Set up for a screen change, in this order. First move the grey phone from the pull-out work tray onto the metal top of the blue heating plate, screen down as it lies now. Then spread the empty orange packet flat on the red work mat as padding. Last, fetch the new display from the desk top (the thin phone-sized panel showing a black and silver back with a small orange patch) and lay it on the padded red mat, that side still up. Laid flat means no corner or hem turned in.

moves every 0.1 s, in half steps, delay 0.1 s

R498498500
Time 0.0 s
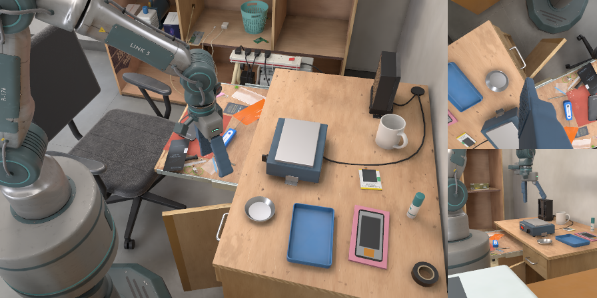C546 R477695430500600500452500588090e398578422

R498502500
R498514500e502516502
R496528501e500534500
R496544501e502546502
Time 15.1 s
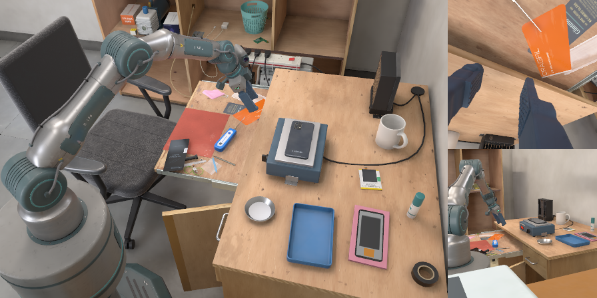C546 R513751552546588507510486599049e424654486

R476534547501540496500
R475534545502538498500
R479532542502534498500
R484524530502526498500
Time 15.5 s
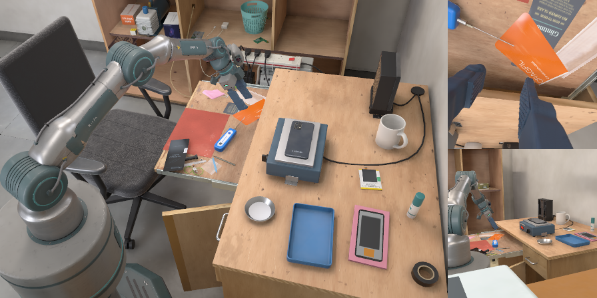C546 R509759563548588495536485592049e422671496

R488514519502518498500
R494502508
hold
hold
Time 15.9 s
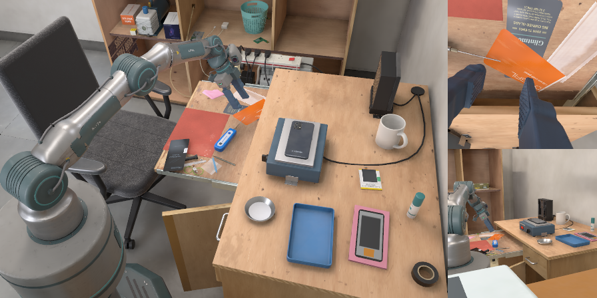C546 R507762567548587490546484587049e421678499

R499498496
hold
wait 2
R499496494
hold
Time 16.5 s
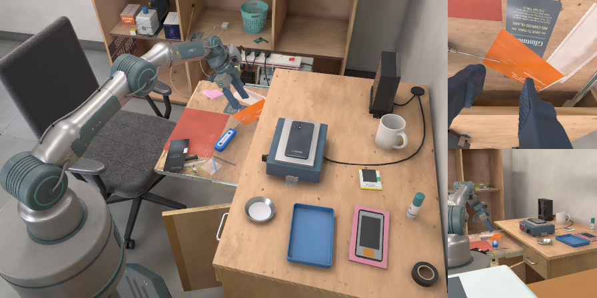C546 R507762567548587491546484587049e421678499

hold
hold
R503504493
R512516489
R524532480
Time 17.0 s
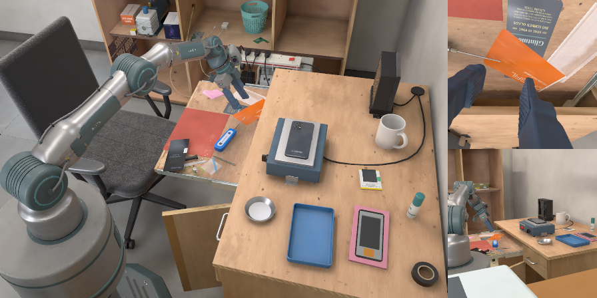C546 R507763566548587491546484587049e422679499

R532544476
R531546474500502500500
R526542478
R515530486
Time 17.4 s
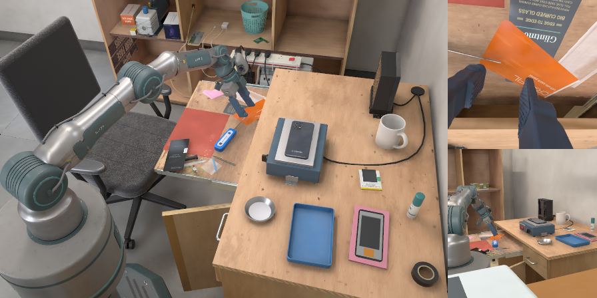C546 R514772562548587490547484587049e426688498

R508520492
R503512495
R501508494
R499500496502500500500
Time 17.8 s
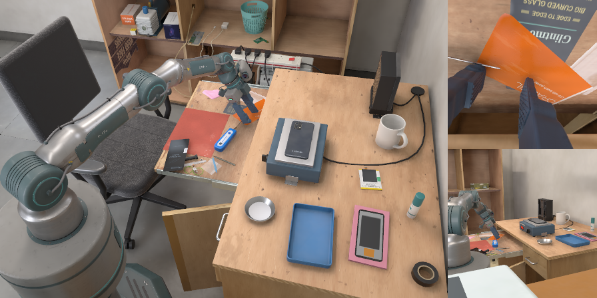C546 R516777561548587490547484587049e427692497

hold
hold
R496502493
R493502487
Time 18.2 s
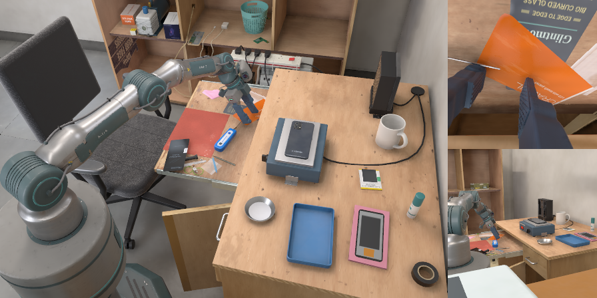C546 R516777561548587490547484587049e427691497

R489502480500500500500
R488502474
R485502473498500500500
R484504473497500503500
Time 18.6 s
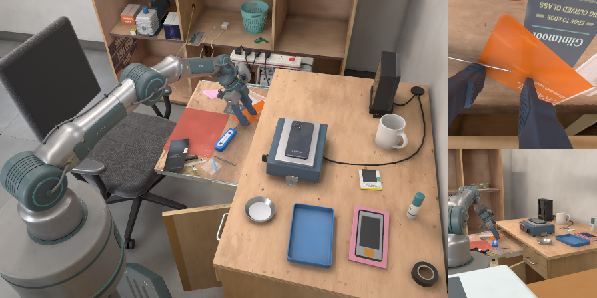C546 R514777557548587489547485587049e426683496

R487506480497500503500
R491506486497500503500
R493506489497500503500
R496506493496500501500
